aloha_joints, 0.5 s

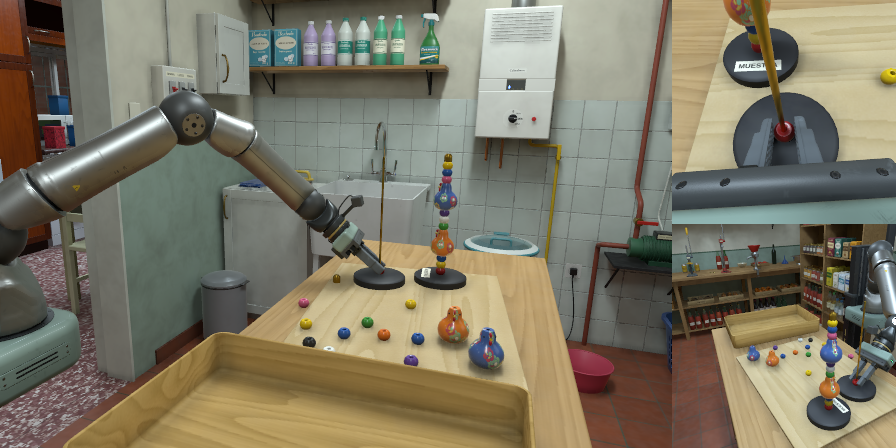R joints 47 54 17 77 -88 42 -73, 573 -541 49, 13 -75 -64, -98 -17 0, 22. Torso joints 508. Camera -515 -803 406, 92 32 -22, 33 -94 2
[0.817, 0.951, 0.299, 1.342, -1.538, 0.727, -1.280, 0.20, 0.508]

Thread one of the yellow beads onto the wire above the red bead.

[0.813, 0.941, 0.297, 1.359, -1.542, 0.728, -1.267, 0.40, 0.508]
